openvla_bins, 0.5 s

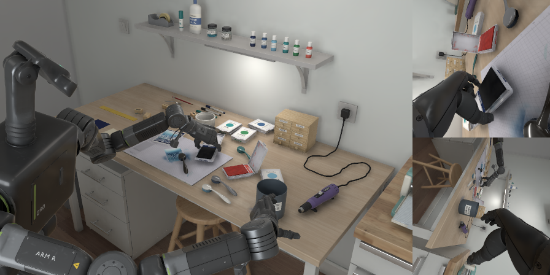R 195 220 1067, 73 22 65, -50 -47 73, 93, tips 15 -7 124, 21 101 125, 4 101 125, -12 101 122, -28 101 104. L 13 43 1662, 16 49 86, -96 -13 25, 48, tips 16 -3 125, 15 -87 126, 6 -43 69, -10 -40 61, -21 -40 55. Camera 864, 0 -88 -48

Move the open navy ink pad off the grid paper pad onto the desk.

128 128 128 128 128 128 246 128 128 128 128 128 128 128 128 128 128 128 128 128 128 128 131 112 92 128 128 128 87 128 128 128 128 128 128 128 128 125 128 128 126 127 127 126
